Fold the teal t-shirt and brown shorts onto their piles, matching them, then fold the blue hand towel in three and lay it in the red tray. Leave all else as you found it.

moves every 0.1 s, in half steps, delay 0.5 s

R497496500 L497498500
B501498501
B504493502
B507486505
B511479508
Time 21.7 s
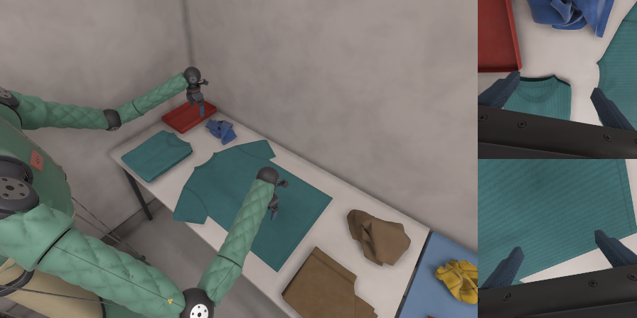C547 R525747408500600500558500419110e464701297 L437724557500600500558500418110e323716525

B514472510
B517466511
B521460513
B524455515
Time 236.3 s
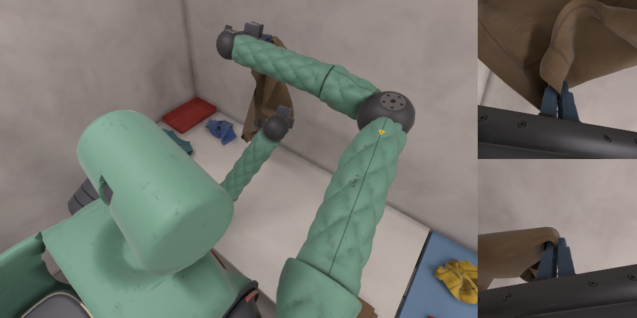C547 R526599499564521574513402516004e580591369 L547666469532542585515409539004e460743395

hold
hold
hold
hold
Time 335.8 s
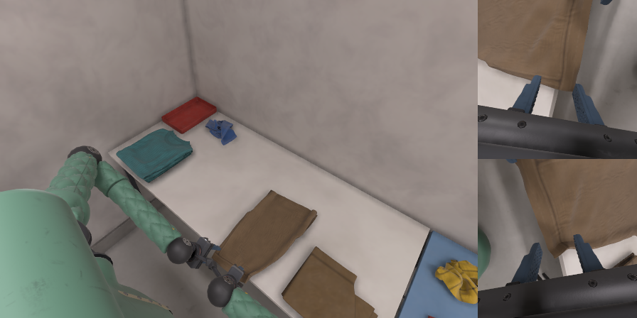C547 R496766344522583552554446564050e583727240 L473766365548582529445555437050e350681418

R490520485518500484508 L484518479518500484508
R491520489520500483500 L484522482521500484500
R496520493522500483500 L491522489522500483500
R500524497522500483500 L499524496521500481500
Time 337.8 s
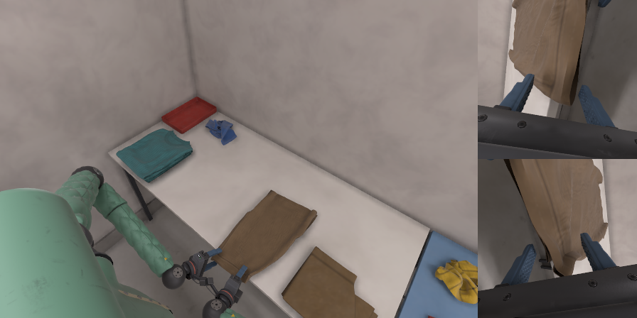C547 R501780351544546577530412536070e579732238 L475780368570546554469588465070e349698408

R503496497 L504498496
hold
R501498496
hold
hold
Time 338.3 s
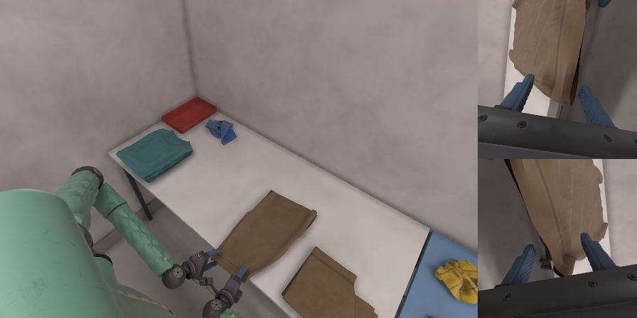C547 R501780351544546577530412536070e579732238 L475780368570546554469588465070e349698408

R499498499500500500487 L500498497500500500487
hold
hold
hold
R500498497500500500486 L500496497500500500486
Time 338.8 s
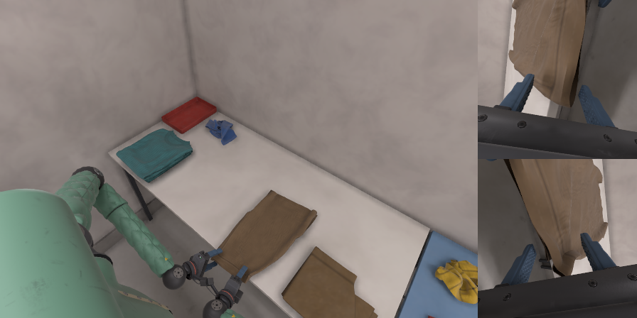C547 R502780350544546577530412536070e579732237 L476780368570546554469588465070e349699408

hold
hold
R501496499
R501496499500500500487 L500498497500500500486
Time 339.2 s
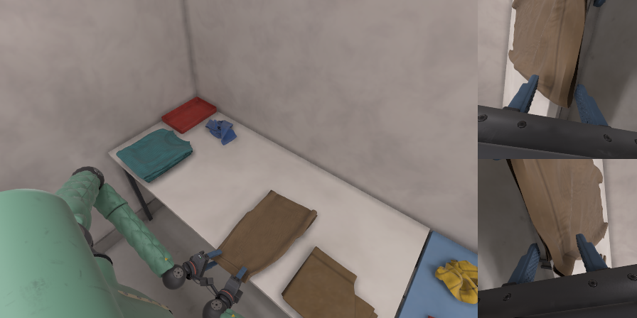C547 R501780350544547577530412536057e579732237 L476780368570546554469588464057e349699408

hold
R500498497
hold
R500498497501500501486 L501496499501500499487
Le509496506
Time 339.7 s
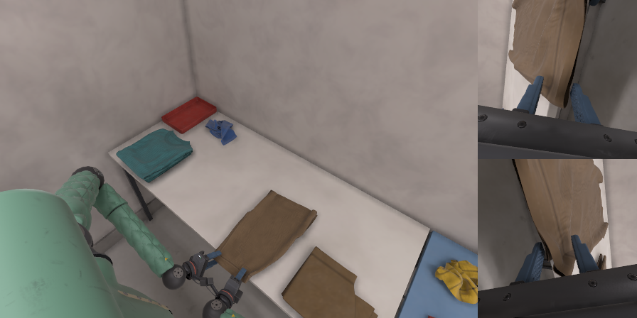C547 R502780350544547577530412536043e579732237 L476780368570546554469588464043e349699408

L500498497
hold
L499498499
R500498497500500500492 L499496499501500501492
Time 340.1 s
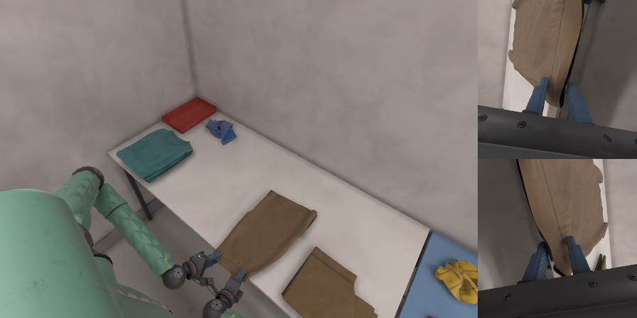C547 R502780350544547577530412536030e579732237 L476780368570546554469588464029e349699408

R500498497500500500492 L500498497501500501492
L500498497500500500494
L501498499500500500494
L501496499500500500494
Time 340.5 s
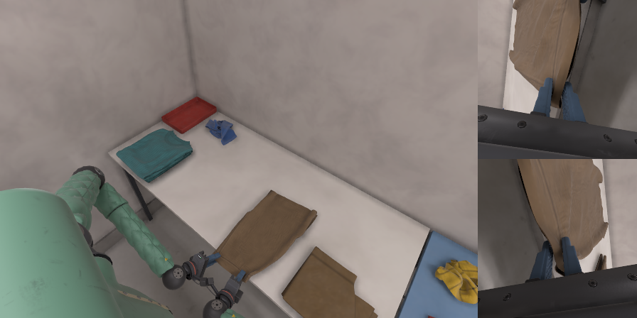C547 R502780350543547577531412536016e579732237 L476780368570546554470589464016e350698408

L500496497500500500495
L499498499500500500495
L500498497500500500495
hold
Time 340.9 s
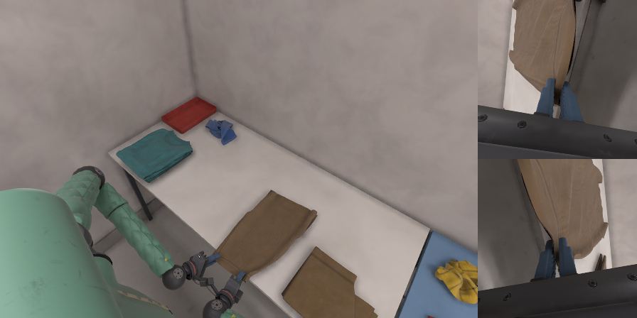C547 R502780350543546577531412536007e579732237 L475780368570546554469588465011e350698408

hold
hold
hold
hold
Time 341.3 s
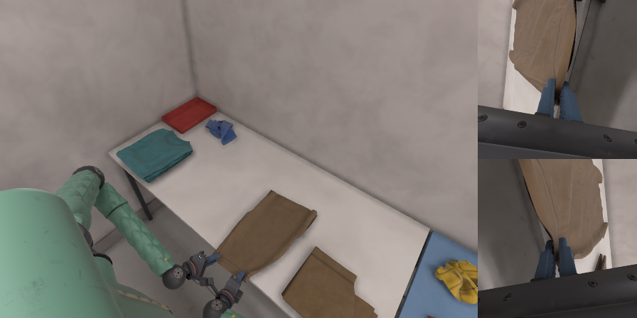C547 R502780350543546577531412536007e579732237 L476780368570546554469588465010e350698408

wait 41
R501484499497500503500 L500482500497500503500
R503468500493500504500 L501466501494500506500
R506452503490500507500e519482515 L506452503492500509500
R506440506486500512500e524478521 L507442504487500510500
R509434508485500513500e524476521 L509436508485500513500
R509438508485500513500e523476519 L509438508483500514500
R512438511485500513500e522476521 L512438511485500513500
R513436513483500514500e520476525 L513436513485500513500
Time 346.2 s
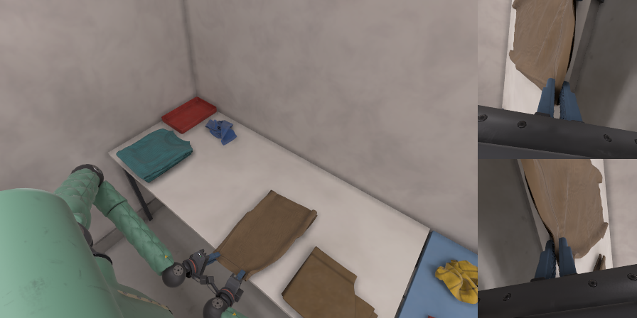C547 R502777351543549576532413538007e580731237 L476776369569549553467587463009e349696409

R514440514485500513500e523474528 L514440514483500514500
R514444514486500512500e520474528 L516444515486500514500
R513454513489502512500e515478522 L513454513490500510500
R509468508492502509500e509486517 L509468508493500507500
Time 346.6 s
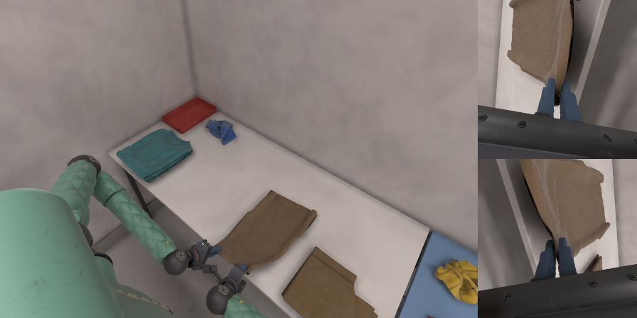C547 R503764353537561570540421547007e585726241 L478764370564560547460579454009e348687414

R504482501 L506482503
L503492500499498501500
R500498497
hold
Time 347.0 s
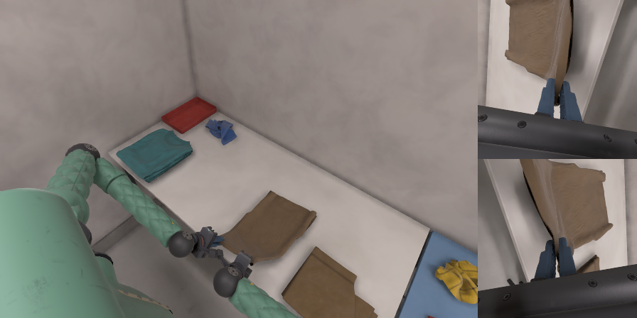C547 R507751356531572562547432556007e589721246 L481751374557572539452568445009e349678420

hold
hold
hold
R507482504497500503500 L506482503497500503500
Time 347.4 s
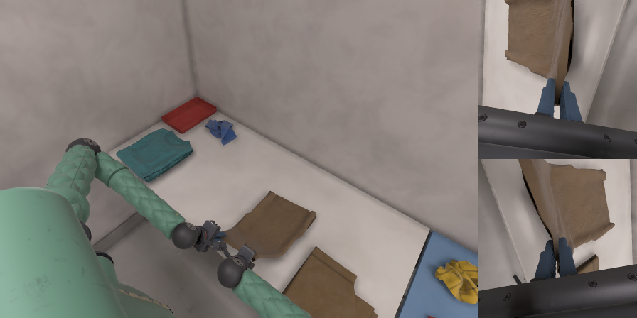C547 R508747358528576559550436558007e590719248 L482747376555575537450564442009e350674421

R513466513494500506500 L513464513494500506500
R519450521490500510500 L520448522490500507500
R523442525487500510500 L524440526487500510500e520450525
R526436528486500512500 L527432529486500512500
R526434528486500512500 L529432531487500513500
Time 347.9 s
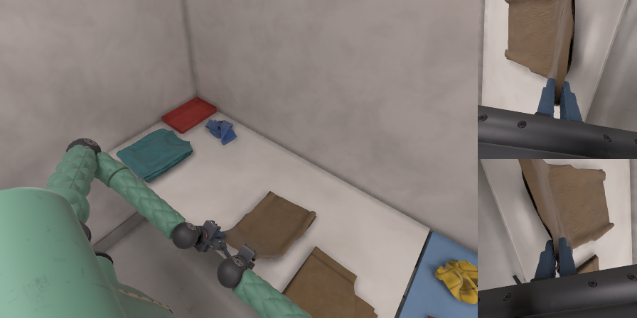C547 R508747358528576559550436559007e590719248 L482747376554576536450564442009e350674421

R524434526486500512500e520462539 L527432529487500513500
R526434528486500512500 L527432526486500512500
R526434528489500512500 L529430528487500510500
R526434528489500512500 L529430531487500510500
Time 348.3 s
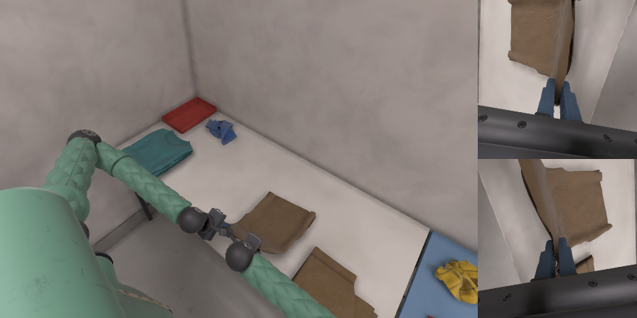C547 R512736363523582552554445563007e593714253 L487736381549582530446556437009e353667425

R529434528487500510500 L529432531487500510500
R527436529489500509500 L529434531490500510500e531462516
R529434531490500507500 L532432531492500509500e534462516
R529434531493500507500 L532432531492500509500e536466515
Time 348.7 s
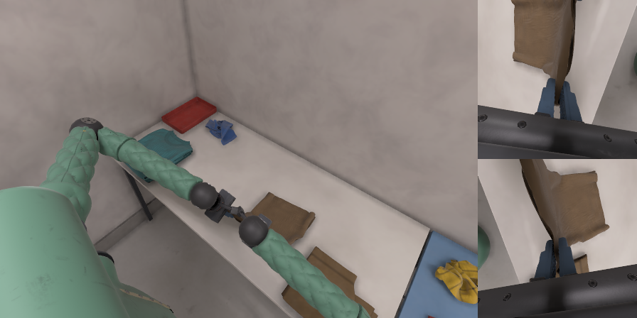C547 R518723370515589543559457569007e597707261 L493722388541589521441544432009e358657430

R530436529493500507500 L532434531493500507500e534470514
R530436529493500507500 L532434531493500504500
R532432531493500507500e522430535 L533432532493500504500
R532434531492500506500e527420532 L533434532493500507500
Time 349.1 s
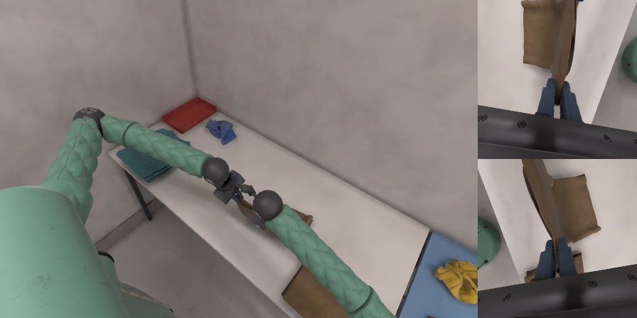C547 R524709377508593535561468572007e599699269 L500707396534593513438533429009e363648433

R533432529492500506500e523426531 L534432531493500507500
R530436526493500507500e522424527 L534434528493498507500
R532432525494500506500e516426527 L533432526493498507500
R533430523493500507500e515426522 L534428525494500506500
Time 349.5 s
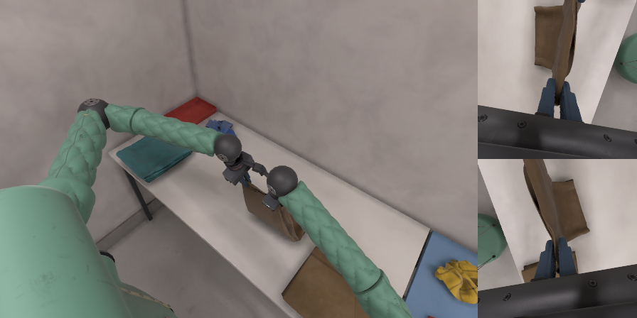C547 R531696385502595530563476574007e601692276 L507693404530595507436525427009e369641436

R534434516494500506500e517424514 L537432516494500506500
R541430509496500504500e514436508 L543430511494500506500
R548432499496500504500e510458501 L550434501496500504500
R552438492496500504500e517450488 L554440493494500503500
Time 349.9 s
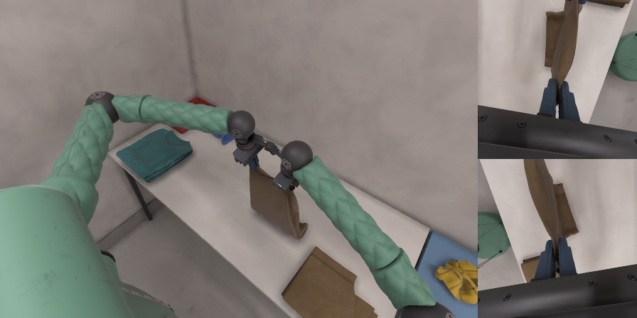C547 R538682392498597524564483575007e607674282 L514679411524597501436517425006e377635438

R558442483496500504500e524434478 L558442486494500503500
R559450474496500504500e521452473 L559450476496500504500
R560468461497500503500 L559466459497500503500
R559482448499500501500 L558480445499500501500
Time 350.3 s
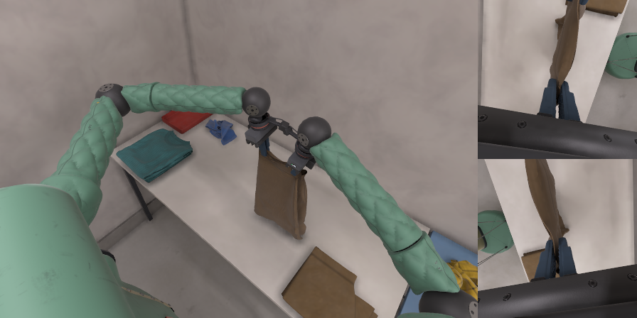C547 R546668396494598519564489576007e611658284 L523665415520598497435511425006e388628440

R558490440 L558492440
R558490437 L558492437
R556494437 L554494435e580496489
R553494437 L554494435e576494487
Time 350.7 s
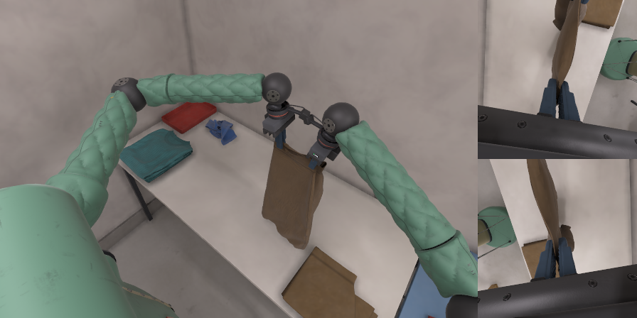C547 R559657392491598516565494576007e616646278 L536654412517598493435506425006e402623440

R554494438e516498435 L554494435
R554494438497500500500 L554494438
R553494440 L553496440
R551498441 L551500441
